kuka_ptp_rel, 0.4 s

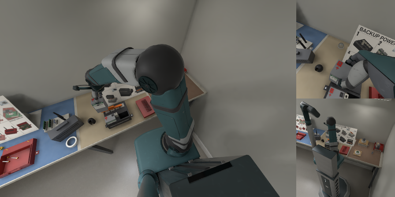R joints -43 16 110 33 49, 415 373 1029, -37 28 -89, 93 3 -37, 43, tips 15 18 124, 21 75 125, 4 77 125. Torso joints 631. Base. Camera 8 154 1570, 53 -15 -84, -27 -96 0

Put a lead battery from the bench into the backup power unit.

PTP_REL {A1 0.33, A2 -1.66, A3 2.47, A4 -1.36, A5 -1.57}
GRIP(28.0)
